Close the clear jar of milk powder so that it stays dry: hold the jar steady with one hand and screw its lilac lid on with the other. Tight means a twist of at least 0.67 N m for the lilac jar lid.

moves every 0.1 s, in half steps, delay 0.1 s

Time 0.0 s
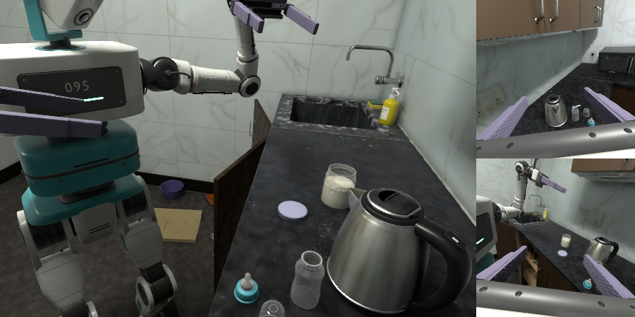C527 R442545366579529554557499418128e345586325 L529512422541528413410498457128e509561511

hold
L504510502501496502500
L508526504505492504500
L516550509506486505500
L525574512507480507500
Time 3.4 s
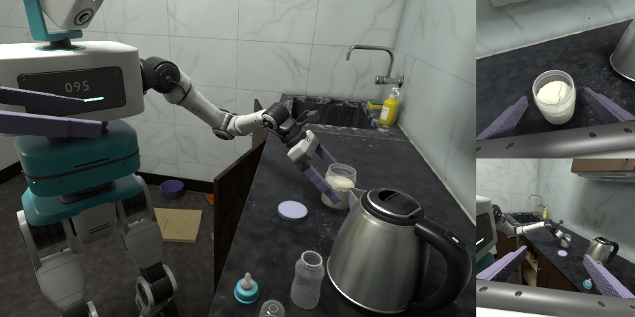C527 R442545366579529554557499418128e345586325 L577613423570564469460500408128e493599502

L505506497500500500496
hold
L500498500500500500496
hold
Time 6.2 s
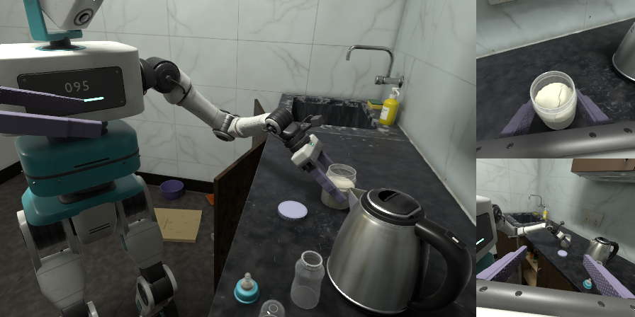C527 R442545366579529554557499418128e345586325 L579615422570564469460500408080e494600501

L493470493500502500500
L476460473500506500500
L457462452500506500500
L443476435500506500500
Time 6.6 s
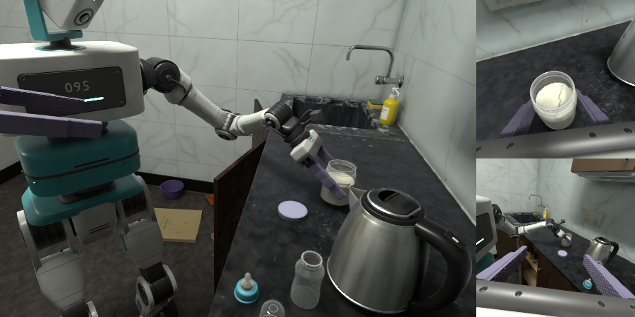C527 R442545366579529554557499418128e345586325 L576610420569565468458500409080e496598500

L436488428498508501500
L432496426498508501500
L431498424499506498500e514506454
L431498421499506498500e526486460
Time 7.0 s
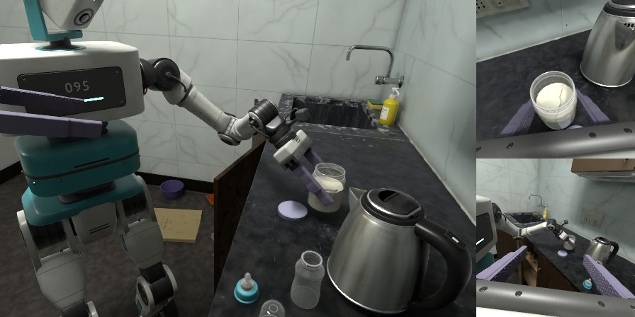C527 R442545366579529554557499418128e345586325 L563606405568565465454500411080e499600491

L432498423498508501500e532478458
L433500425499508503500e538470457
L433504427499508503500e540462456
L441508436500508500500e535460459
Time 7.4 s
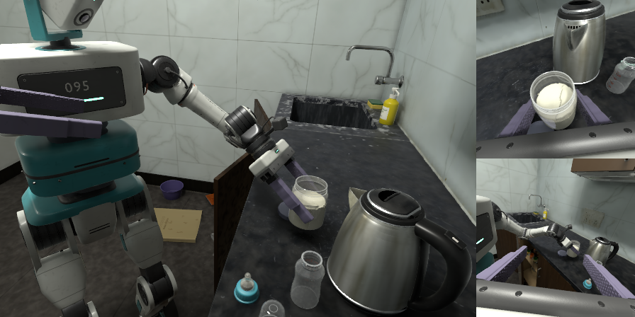C527 R442545366579529554557499418128e345586325 L548606387566564461450500413080e506596481

L452514448500508500500e526466467
L466520461498508501500e518476480
L476522473498508501500e512482492
L488522486501506502500e508486502
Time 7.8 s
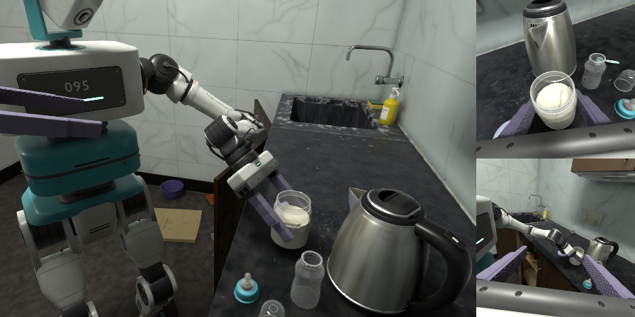C527 R442545366579529554557499418128e345586325 L537609375564564458446500416080e511589473

L494518495500504500500e507486507
L497516499e506490508
L500510500e505492507
L500506500e504494502
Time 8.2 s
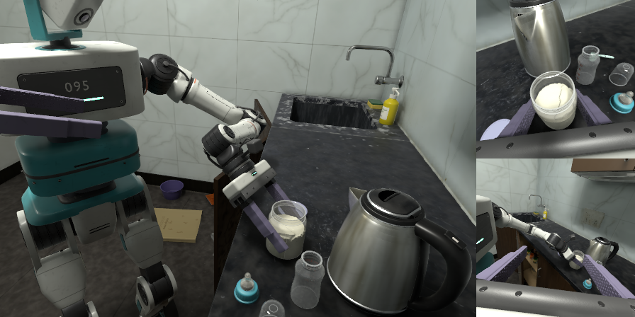C527 R442545366579529554557499418128e345586325 L535614374563564456443500418080e513587474

Le501498502
hold
hold
hold
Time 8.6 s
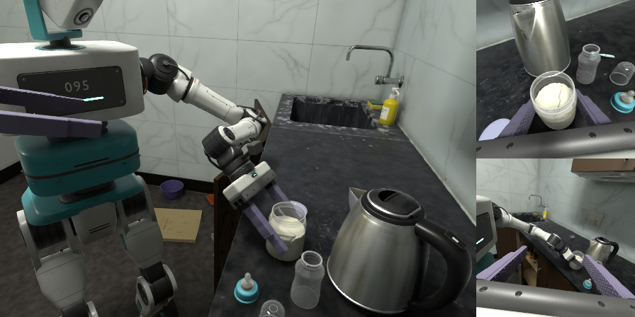C527 R442545366579529554557499418128e345586325 L535615374563564456443500418080e513586474

hold
hold
L500500500500500500526
hold
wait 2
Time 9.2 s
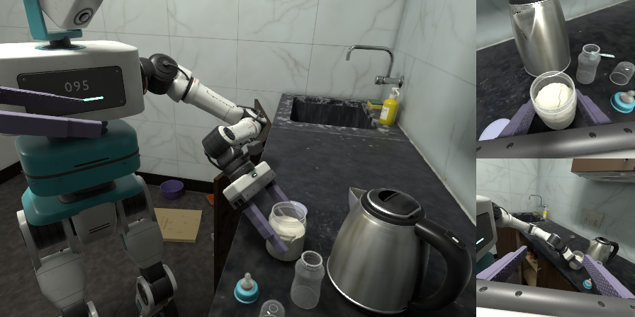C527 R442545366579529554557499418128e345586325 L535615373563564456443500418080e513586474

hold
hold
L498496501500500500522
L497490502
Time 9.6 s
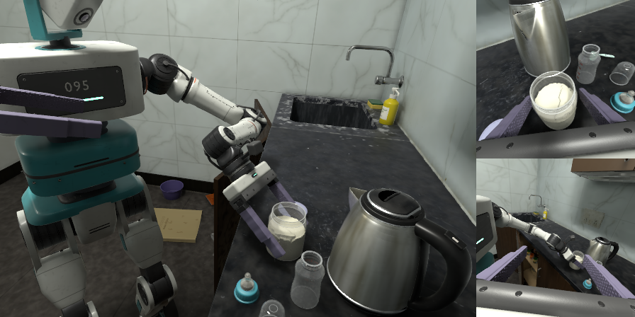C527 R442545366579529554557499418128e345586325 L535614374563564456443500418117e513586474

L495478503
L493468505
L490458507501498504500
L488448511501492509500
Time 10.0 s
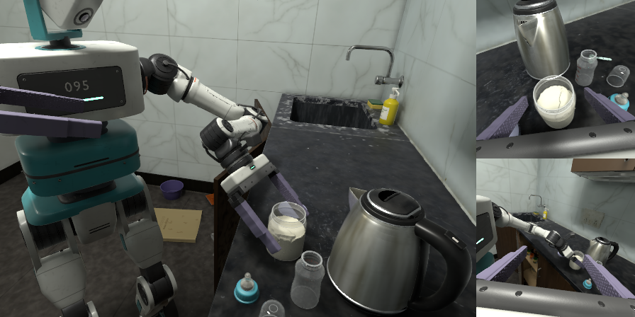C527 R442545366579529554557499418128e345586325 L534609374563564456443500418128e514585473

R506504501500502500500 L485442513500484514500e517466461
R518514505499508503500 L483440514500476522500e523448452
R536528509499516506500 L484440519501474523500e522438451
R552542512500522507500 L483442521501474523500e519438460
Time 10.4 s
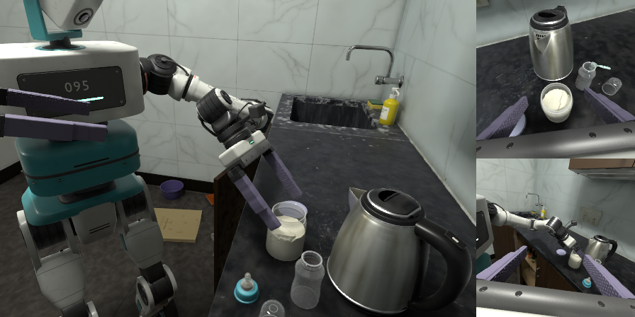C527 R445547367581530551554499416128e345587325 L530596377559572465455493411128e518578466

R566552518498524508500 L486444529501472523500e517438471
R572558520498524508500 L490448538503472525500e516438491
R575560521498526508500 L498464550503472525500e514442517
R575562521498526508500 L508482560501474523500e510452539
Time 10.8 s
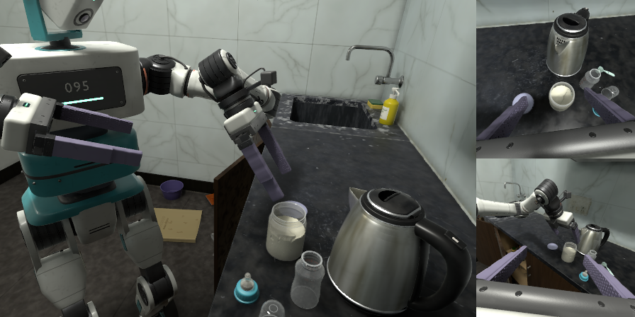C527 R459559371586536536538502407128e351588326 L528584385552583477477488404128e521564460

R575562521498526508500 L515502565501474523500e507462556
R576564523498526508500 L522520560501474526500e503472561
R575564521498526508500 L526532552501474526500e499476559
R575564521498526508500 L530542543501472523500e498480553
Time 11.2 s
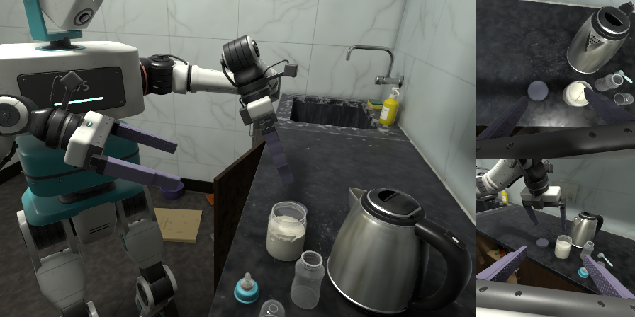C527 R476573376589541518519502402128e367593331 L531586398539591487499487401128e523555471

R575562521498526508500 L531548534501472523500e497488541
R575564521500526510500 L530552530501474523500
R574564519500526510500 L530552526501474523496
R572560520500524507500e560478527 L525552522501474523500
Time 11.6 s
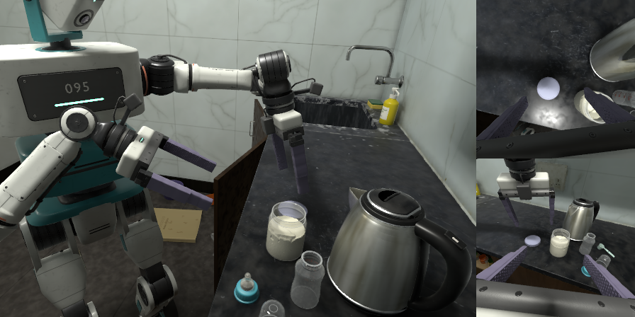C527 R493586380588547501500502400128e383599342 L538597406524597495522490403128e522553480

R569560516500524507500e565418477 L517550517500474522500
R568558504498524508500e572394470 L508546512500474522500
R558550492498524508500e565418496 L502538506502476520500
R541532489500518507500e545452513 L498526501501482516496
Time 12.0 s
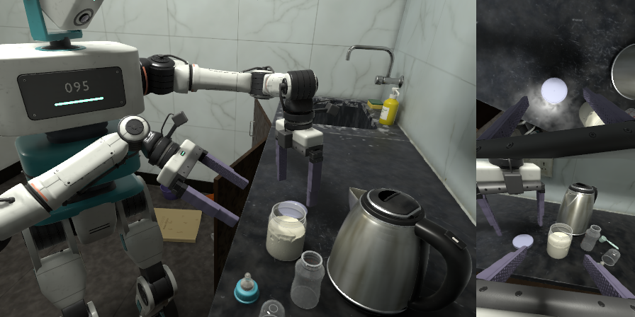C527 R508599383584552485481501402128e398586342 L541607409507600499542496410124e522556482

R523520491501512504500e526478513 L497516499500488510500
R509508496 L497506499499494506496
R502502499
L500498500500500500496
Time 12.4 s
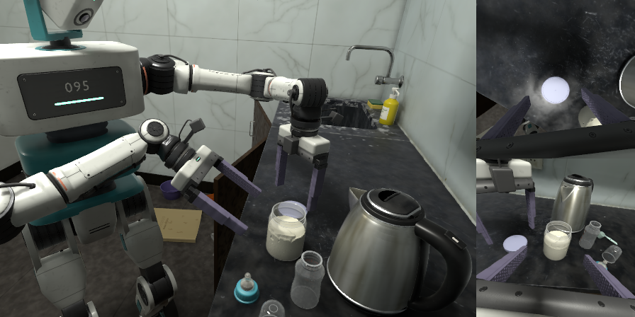C527 R512602382581554478474500403128e405579345 L541610409499600499550500413116e522557481

hold
L500500500500500500495
R511506498e507486500
R523514494e513472498 L500502500
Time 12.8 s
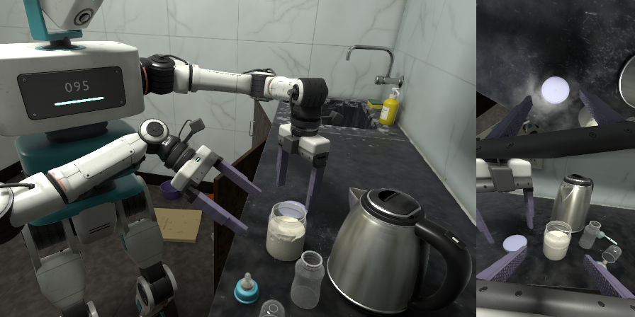C527 R512603382581554478474500403128e404579344 L541610409499600499550500413107e522557481

R539526490498500501500e521464502 L503512501502500499500
R553536485e524474513 L501524502
R562542481e525492526 L500536500
R565546482500500500495 L501544502501500497495
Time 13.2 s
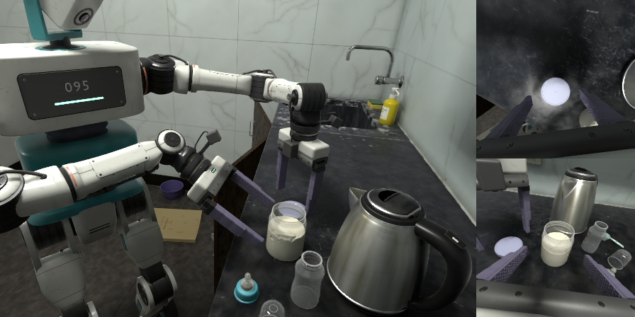C527 R522609379581554478474499403128e409573346 L541614409500600500550500413107e522558481

R556540486 L501540502
R541528489e520496525 L502528499
R524518493e517486515 L500518500
R515510497500500500495e510486508 L500512500
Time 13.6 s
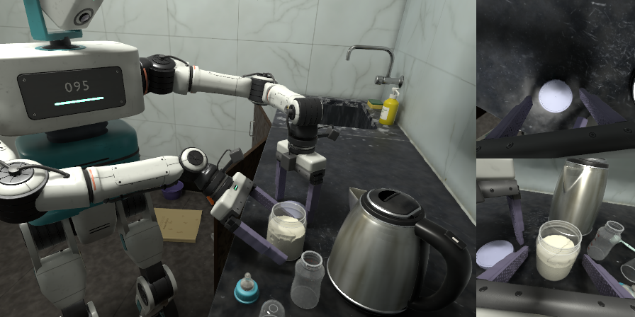C527 R533616376581554478474499404123e414573353 L541621409501600500550500413102e521560482

L500508500500500500495
R503500501500500500495
L500500500500500500495
R500500500500500500495
